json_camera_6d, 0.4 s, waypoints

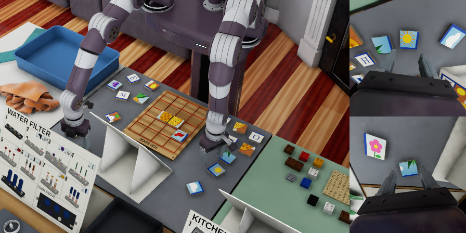R -365 102 1798, -3 71 70, 94 25 -21, 62. L 138 151 1761, -3 71 71, -85 35 -39, 62. Base. Camera 1389, 3 -71 -70
{"right": {"position": [-0.365, 0.102, 1.798], "rotation": [0.327, -0.655, 0.681, 0.944, 0.250, -0.214], "gripper": 0.062}, "left": {"position": [0.138, 0.151, 1.761], "rotation": [0.523, 0.613, -0.592, -0.852, 0.354, -0.386], "gripper": 0.062}, "base": [0.000, 0.000, 0.000]}

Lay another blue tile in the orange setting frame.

{"right": {"position": [-0.366, 0.102, 1.798], "rotation": [0.328, -0.654, 0.682, 0.944, 0.250, -0.214], "gripper": 0.062}, "left": {"position": [0.157, 0.169, 1.744], "rotation": [0.623, 0.560, -0.546, -0.782, 0.423, -0.458], "gripper": 0.062}, "base": [0.000, 0.000, 0.000]}
